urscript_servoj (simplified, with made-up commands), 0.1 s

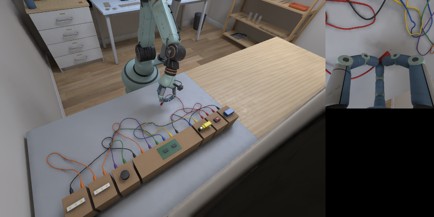R joints 7 -9 120 -28 41 130, 420 -132 45, 24 -37 -90, -49 -84 21, 6, tips 0 -11 132, 11 7 132, -8 5 133. Torso joints 25. Base. Camera 845 -448 636, -50 38 -78, 54 84 6
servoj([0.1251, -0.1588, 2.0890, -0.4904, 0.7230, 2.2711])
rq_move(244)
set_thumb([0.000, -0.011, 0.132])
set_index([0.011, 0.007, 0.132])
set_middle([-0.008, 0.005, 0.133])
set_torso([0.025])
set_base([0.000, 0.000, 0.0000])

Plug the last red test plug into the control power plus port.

servoj([0.1251, -0.1604, 2.0854, -0.4885, 0.7289, 2.2676])
rq_move(255)
set_thumb([0.000, -0.008, 0.131])
set_middle([-0.005, 0.000, 0.130])
set_base([0.000, 0.000, 0.0001])
